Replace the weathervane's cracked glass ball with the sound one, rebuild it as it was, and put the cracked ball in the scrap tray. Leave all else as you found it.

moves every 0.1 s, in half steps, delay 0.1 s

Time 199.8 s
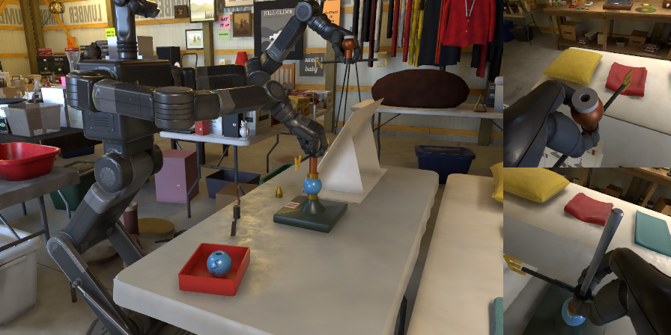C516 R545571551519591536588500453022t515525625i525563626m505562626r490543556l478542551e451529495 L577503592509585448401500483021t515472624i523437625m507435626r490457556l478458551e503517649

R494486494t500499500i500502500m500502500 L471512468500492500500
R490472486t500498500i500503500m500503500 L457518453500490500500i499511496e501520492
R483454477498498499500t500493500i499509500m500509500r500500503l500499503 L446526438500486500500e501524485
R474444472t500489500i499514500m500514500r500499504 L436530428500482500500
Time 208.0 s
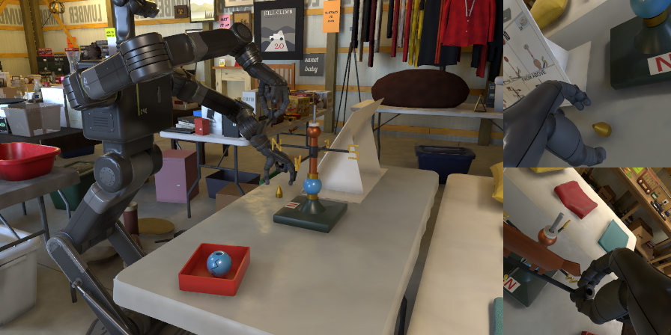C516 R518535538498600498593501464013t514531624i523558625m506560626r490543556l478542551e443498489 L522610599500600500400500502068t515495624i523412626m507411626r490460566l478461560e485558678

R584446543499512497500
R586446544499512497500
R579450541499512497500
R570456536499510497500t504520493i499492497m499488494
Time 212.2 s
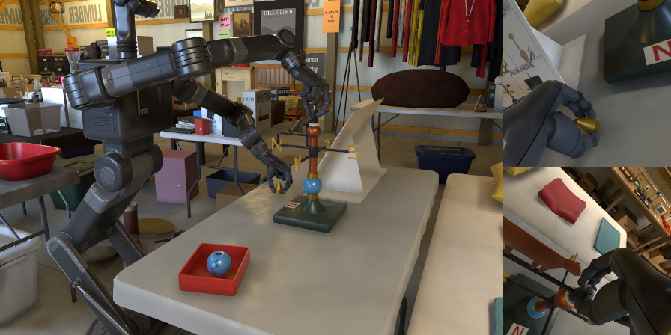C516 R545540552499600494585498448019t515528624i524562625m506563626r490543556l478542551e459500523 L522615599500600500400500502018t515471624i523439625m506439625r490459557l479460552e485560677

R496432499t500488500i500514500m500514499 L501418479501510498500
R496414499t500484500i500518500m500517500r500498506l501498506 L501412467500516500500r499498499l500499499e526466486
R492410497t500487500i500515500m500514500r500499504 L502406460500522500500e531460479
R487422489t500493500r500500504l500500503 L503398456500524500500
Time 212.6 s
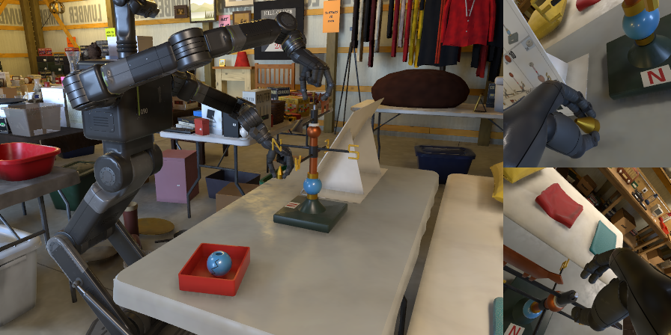C516 R545524552499600494585498448054t515512625i524581625m506581625r490541562l479539557e458493527 L523597593500600500401500512018t515471624i523439625m506439625r490457556l478458551e489553675

R478442477r500500502l500500502 L502396454500524500500
R464464457r500500502l500500502 L502396452502524501500
R448486439r500500502 L502398452502526501500
R435498426r500500502 L502398452500526500500
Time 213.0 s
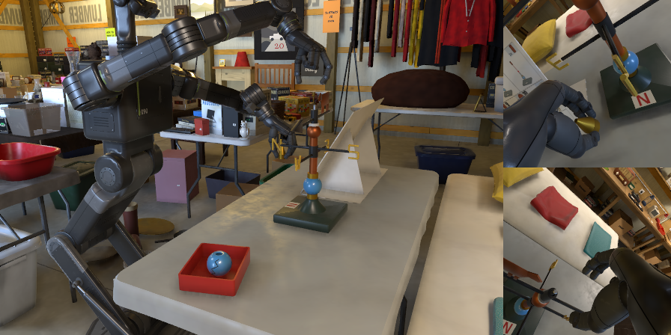C516 R539516545499600493585497448060t515509624i524584625m506585625r490541565l478539559e453488518 L524577584500600500404500529018t515471624i523439625m506439625r489457556l478458551e495545668

R429502419r500499501 L504396453498524499500e524450462
R427502419502500501500 L506398453500524500500e523448459
R427502419 L511400453500524500500e522448457
R427504419 L518404451500524500500
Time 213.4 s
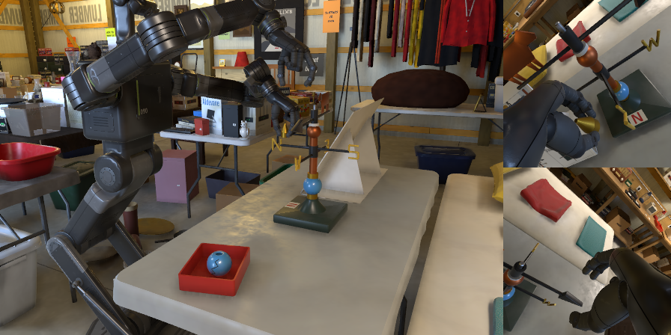C516 R525517528499600494585497448060t515509624i524584625m506585625r490540566l478539559e443488495 L526556574500600500411500546018t515471624i523439625m506439625r489457556l478458551e500535659

R427504419 L525404449498524499500
R427504419 L533408448498524499500
R426504416 L540412447499524497500t501480494
R429502419 L547420445501524498500
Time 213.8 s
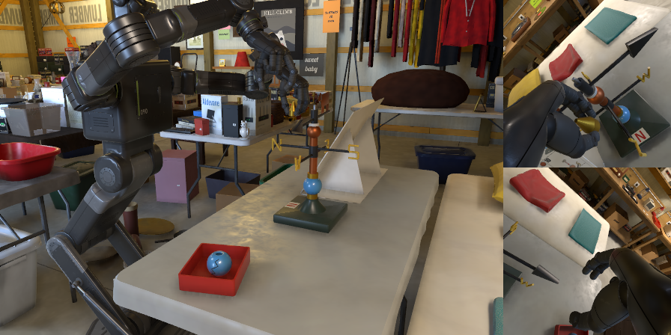C516 R510519511499600494585498448060t515509624i524584625m506585625r490540566l478539559e429491478 L533538563500600500421500561018t515471624i523439625m506439625r489457556l478458551e503525648

R435502428 L551428448500522500500
R448502443 L548440456498518499500
R464500464 L540456465499514497500
R481498482 L529478479499508497500
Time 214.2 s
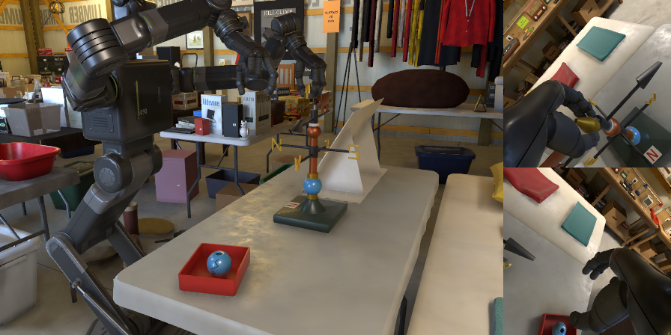C516 R499519498499600495585498448060t515509624i524584625m506585625r490540566l478539559e417495469 L543525553500600500430500571018t515471624i523439625m506439625r489457556l478458551e503516635

L518500492498504499500
L509516499
L501522503
L497518503
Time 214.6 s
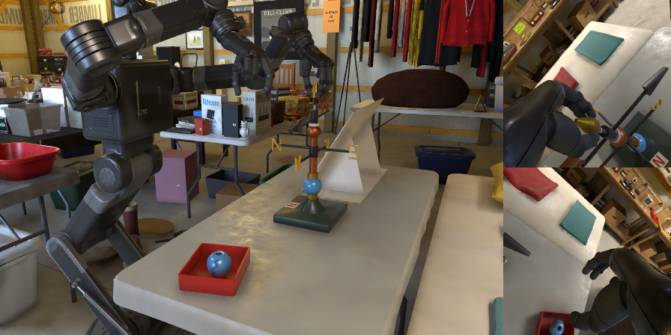C516 R499519497499600494585498448060t515509624i524584625m506585625r490540566l478539559e416495469 L546528551500600500431500573018t515471624i523439625m506439625r489457556l478458551e503517633

hold
L497500501
R497498501
hold
hold
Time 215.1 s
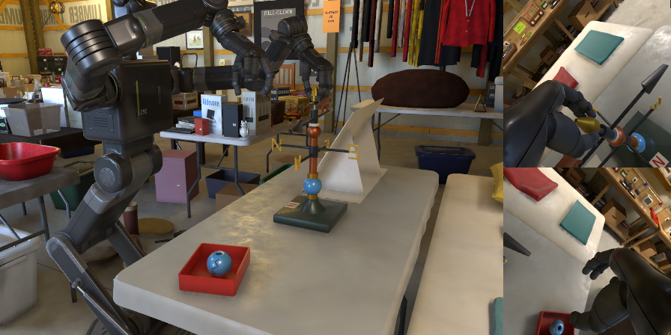C516 R499519497499600494585498448060t515509624i524584625m506585625r490540566l478539559e416495469 L545529551500600499431500572018t515471624i523439625m506439625r489457556l478458551e503518633

hold
R499498504 L499496504
R500498506 L498496506
hold
L499498504
hold
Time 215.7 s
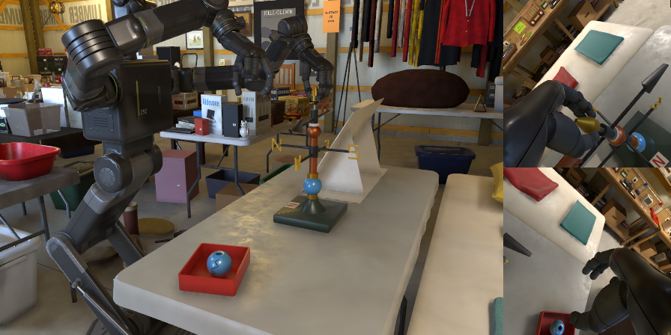C516 R499520498499600494585498448060t515509624i524584625m506585625r490540566l478539559e417495469 L546529552500600499431500572018t515471624i523439625m506439625r489457556l478458551e503518634

hold
L497504503501500496500
L495510502502500494500
L495514502
L497512503
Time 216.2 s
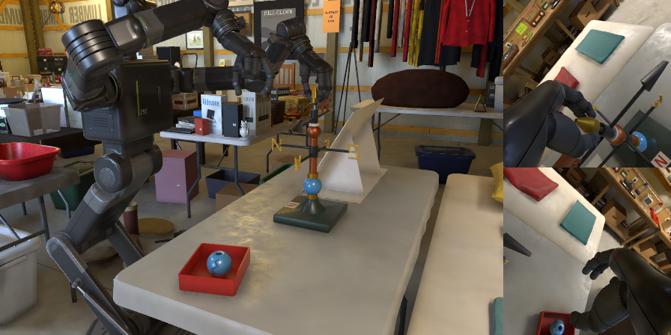C516 R499520498499600494585498448060t515509624i524584625m506585625r490540566l478539559e417495469 L545531552502600501431501572018t515471624i523439625m506439625r489457556l478458551e503519635

L499510502t500481494m500511495
L499508502
hold
hold
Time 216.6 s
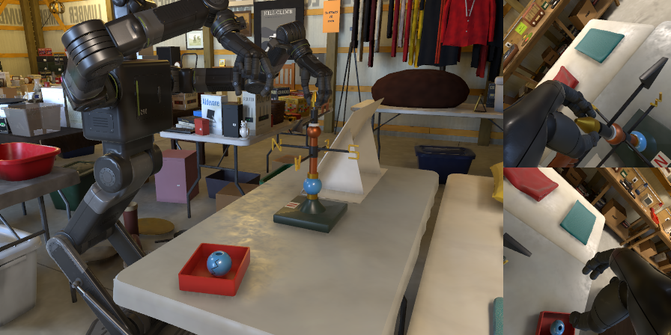C516 R499520498499600494585498448060t515509624i524584625m506585625r490540566l478539559e417495469 L545533552502600501431501572018t514471624i523439625m506439625r489457556l478458551e503521635

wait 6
Lt501490498i499505499m500506498
L497498501t500499500i500501500m500501500
Lt500501500i500499500m500499500
L498500499t500501500i500498500m500498500
L499500478499498502500t500501500i500498500m500498500e498490476
L505498463499494504500t500502500i500497500m500497500e495484460
L526498488t501506499i500491500m500490499r500502504l501502502e497486478
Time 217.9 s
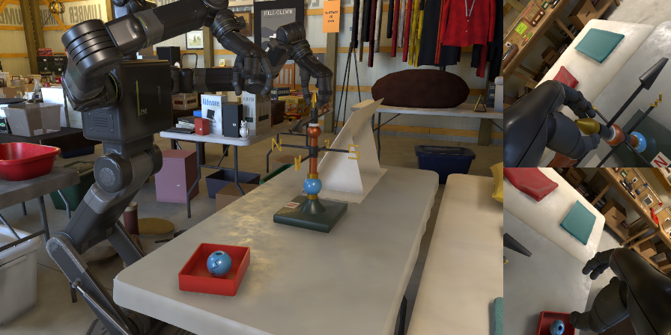C516 R499519498499600494585498448060t515509624i524584625m506585625r490540566l478539559e417495469 L545533549501600500430501572027t514478625i523436625m506436626r489457556l478458551e503519631

L542498532t501504499i500490500m500490499l500501503
L518500568t500500499r500502507l501502506
L476500572t496495499r500500504l500500504
L437498522t499496500r500500504l500500502
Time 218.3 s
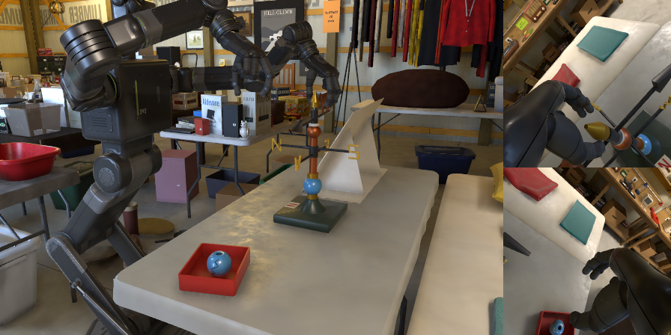C516 R499520497499600495585498448060t515509624i524584625m506585625r490540566l478539559e417495469 L549534555501600500429500570044t515485624i523426625m506426625r490459562l478460556e503521639

L429496460t500496500l500500502
L469496427501502503500r500500502
L521496435i501507499r500500502
L559498485l501500501
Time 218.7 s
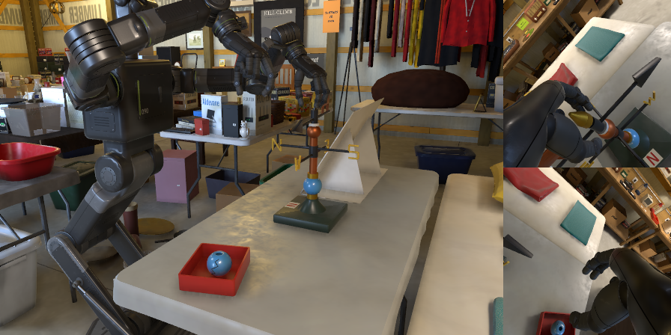C516 R499519498499600494585498448060t515509624i524584625m506585625r490540566l478539559e417495469 L542533549500600500429500570041t515481624i523425625m506424625r490459565l478460558e503519632

L559500536i501500500r500501501
L520498573i500499500
L480500580t491495500l500501501e506514579
L439500521
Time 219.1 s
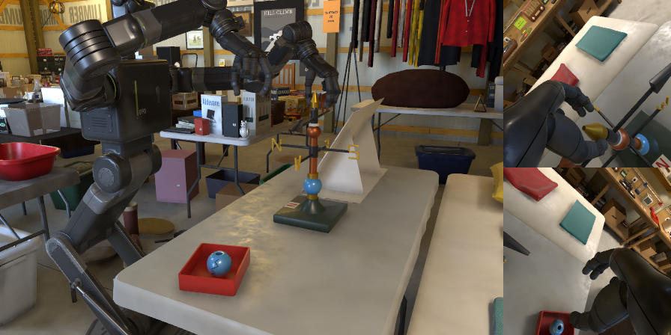C516 R499520497499600494585498448060t515509624i524584625m506585625r490540566l478539559e417494469 L549533555500600500429500570042t516482624i524426625m506425625r490460566l479460559e503521639

L430500458t499499500
L468498423
L520498433t501500500i501509500
L557496484i500502500
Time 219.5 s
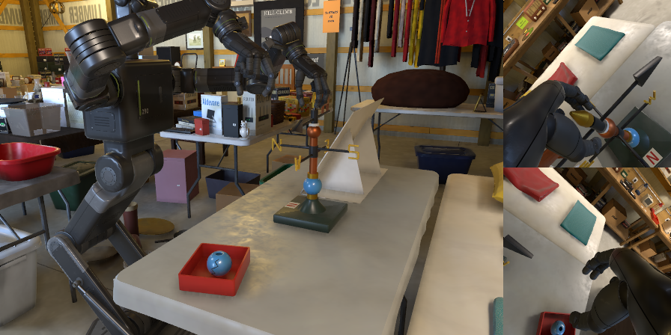C516 R499520498499600494585498448060t515509624i524584625m506585625r490540566l478539559e417495469 L542534549500600500429500570041t514480624i524425625m506424625r490460566l478461560e503519632

L557498537
L520498573
L480500578t491495499
L439500521
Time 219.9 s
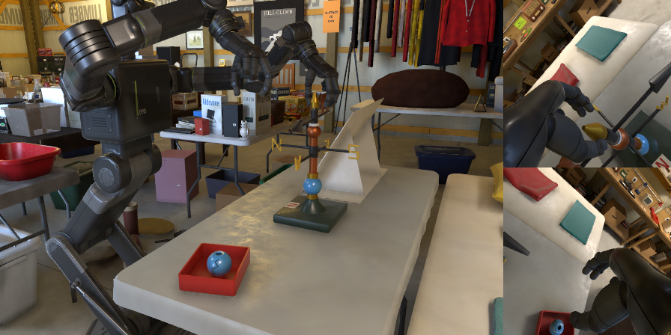C516 R499520498499600494585498448060t515509624i524584625m506585625r490540566l478539559e417494469 L549534555500600500429500570042t516482624i524426625m506425625r490460566l478461560e503521639

L430498458t499499500
L468498423t501500500
L520496433i501508500
L557496484i500502500e496478469
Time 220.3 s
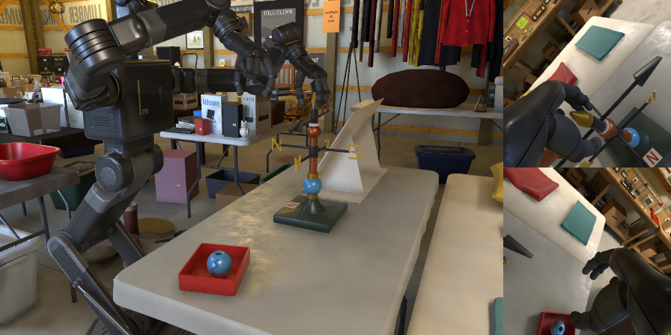C516 R499520498499600494585498448060t515509624i524584625m506585625r490540566l478539559e417495469 L542534549500600500429500570041t515480624i524425625m506424625r490460566l478461560e503520631

L556498539
L520498573
L480500578t491495500i500499500
L440502519
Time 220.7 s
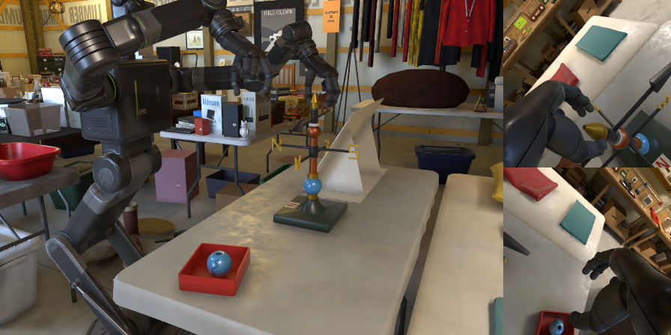C516 R499519498499600494585498448060t515509624i524584625m506585625r490540566l478539559e417495469 L549534555500600500429500570041t516482624i524426625m506425625r490460566l478461560e503520639

L430498458t499499500
L468498423t501500500i501503500
L520496433i501508499
L554496485i500502500
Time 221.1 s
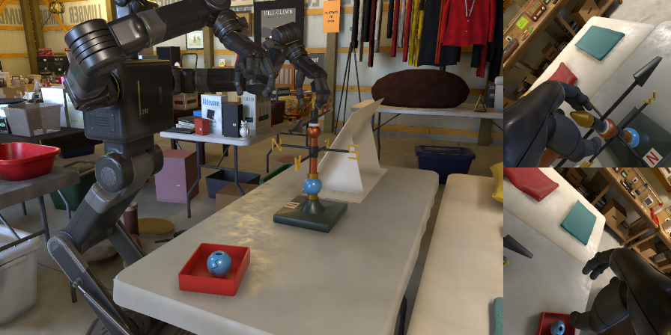C516 R499520498499600494585498448060t515509624i524584625m506585625r490540566l478539559e417495469 L542534549500600500429500570041t515480624i524425625m506424625r490460566l478461560e503520631

L557498537
L522500574
L480500578t491495499
L439500521e502510537
